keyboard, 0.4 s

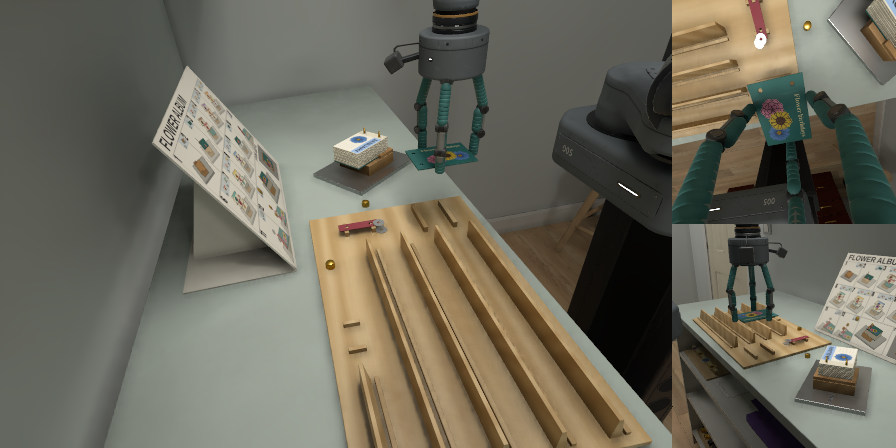R 160 327 652, -1 100 0, -63 -1 78, 87. Camera 461, -5 58 82, 100 9 0

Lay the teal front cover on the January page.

> a1 r2 x11
